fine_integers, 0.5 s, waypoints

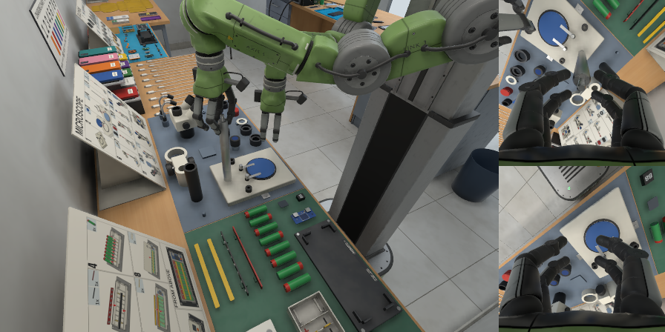R 319 -141 129, 2 0 -100, 55 84 1, 42, tips 19 -29 147, 18 29 147, -18 29 146, -18 -29 147. L 491 -118 228, 0 0 -100, 80 60 0, 34, tips 19 25 146, 18 -25 147, -18 -24 146, -18 24 147. Base. Camera 649 419 614, -30 -65 -70, -91 42 0
31881,-14058,12888,8883,29948,123,4230,1850,-2908,14663,1842,2922,14653,-1842,2881,14634,-1842,-2863,14664,49139,-11789,22836,-13993,-28065,-37,3375,1888,2494,14612,1842,-2481,14665,-1843,-2417,14648,-1842,2410,14655,0,0,0

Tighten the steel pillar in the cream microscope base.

31884,-14061,12847,8696,30054,81,4202,1851,-2916,14661,1842,2934,14647,-1842,2893,14628,-1842,-2870,14673,49746,-9976,22827,3875,-31138,-95,3347,1887,2480,14609,1842,-2493,14744,-1842,-2400,14656,-1842,2356,14657,-18,-43,-1
